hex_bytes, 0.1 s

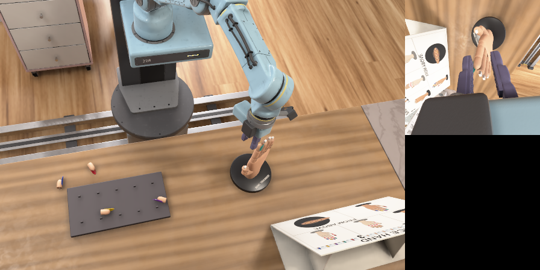R 216 856 471, -2 98 -21, -57 16 80, 24. Base. Camera 1129, 9 87 49, 100 -10 0

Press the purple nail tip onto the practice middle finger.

9048728878677488DDA9B800800800
